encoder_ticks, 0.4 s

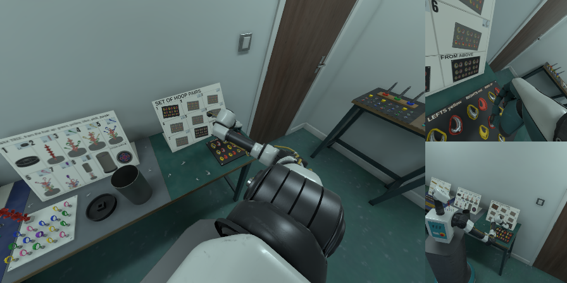R joints -3 51 97 14 -91 86, 364 -586 73, -2 0 -100, 15 -99 0, 0, tips 18 38 106, 19 53 108, 6 44 65, -10 42 58, -22 41 53. Torso joints 412. Base. Head -48 47. Camera 47 -66 664, 45 -51 -74, -75 -66 0
2016,2629,3156,2207,1018,3027,0,18,38,106,19,53,108,6,44,65,-10,42,58,-22,41,53,412,0,0,2048,1497,2582

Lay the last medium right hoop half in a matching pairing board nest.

1926,2718,3067,2291,1102,3177,0,18,41,105,20,49,106,6,45,65,-10,42,59,-21,41,53,412,0,0,2048,1497,2582
